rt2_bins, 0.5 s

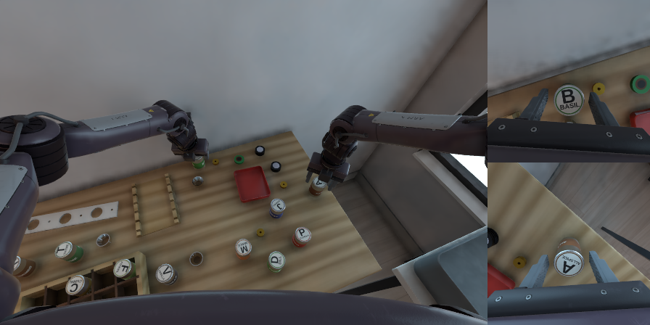R 520 -259 66, 0 0 -100, -42 -91 0, 66. L 635 172 64, 31 -1 -95, -4 -100 0, 66. Base. Head 0 55. Camera 131 -1 748, 57 0 -82, 0 -100 0

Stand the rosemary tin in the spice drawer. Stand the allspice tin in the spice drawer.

0 128 128 128 128 128 128 170 128 128 128 128 128 128 168 128 128 128 128 128
